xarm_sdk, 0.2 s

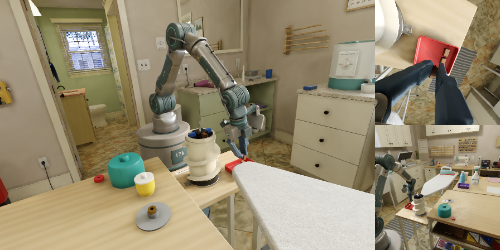R 578 -3 88, 3 19 -98, 25 95 19, 12. Camera 947 -611 481, -71 62 -34, 68 73 -9
arm.set_servo_cartesian([577.9, -2.6, 88.5, 169.1, -1.0, 165.6])
arm.set_gripper_position(116)

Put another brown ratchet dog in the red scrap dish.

arm.set_servo_cartesian([589.0, 0.7, 59.1, 168.3, -0.4, 165.5])
arm.set_gripper_position(70)
